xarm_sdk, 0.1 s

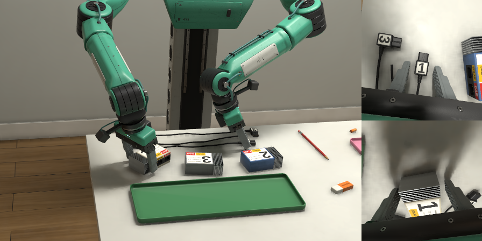R 761 -277 24, -17 20 -96, -78 -63 1, 79. L 651 32 18, 1 48 -88, 100 -4 -1, 41. Camera 2137 -403 865, -88 14 -46, 13 99 5
right.set_servo_cartesian([761.5, -277.3, 23.6, 179.3, 15.3, -51.0])
right.set_gripper_position(610)
left.set_servo_cartesian([651.4, 31.9, 18.4, -179.6, -28.4, 87.6])
left.set_gripper_position(316)

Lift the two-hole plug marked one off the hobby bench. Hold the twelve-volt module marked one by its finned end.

right.set_servo_cartesian([760.9, -278.1, 24.0, 179.3, 15.3, -51.0])
right.set_gripper_position(301)
left.set_servo_cartesian([651.1, 31.5, 18.4, -179.6, -28.4, 87.5])
left.set_gripper_position(7)
